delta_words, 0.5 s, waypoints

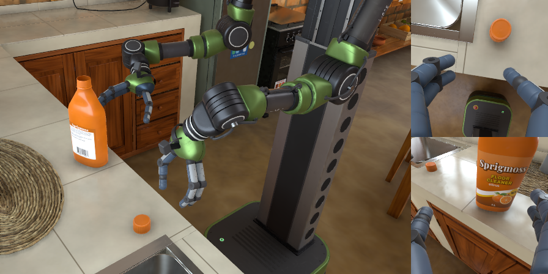R -188 546 960, -28 34 -90, -96 -14 25, 126, tips 0 -73 146, 12 72 146, -12 72 146. L -19 568 651, -17 94 -29, -70 8 70, 63, tips 0 41 145, 12 -40 147, -12 -40 147. Camera 1556, 5 54 84, 100 -9 0

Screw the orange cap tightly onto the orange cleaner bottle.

R left 38 up 59 near 28 tipnear 17 cw 10 tipright 2i500499500m500499500 L left 78 up 17 near 49 tipaway 1 ccw 18 tipleft 6 open 1t500500500i500500500m500500500
